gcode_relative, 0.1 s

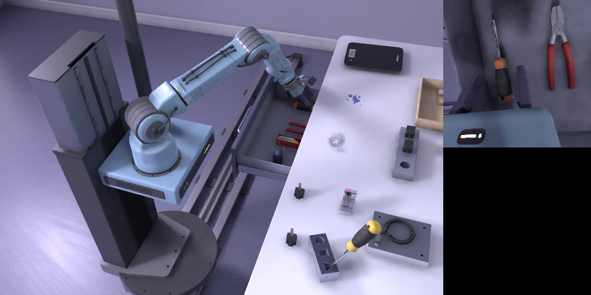R 446 549 79, 63 0 -77, 1 -100 1, 58. Base. Camera 719 -892 1253, -30 65 -70, 93 36 -7

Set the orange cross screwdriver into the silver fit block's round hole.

G91 G1 X3.1 Y1.4 Z-11.6
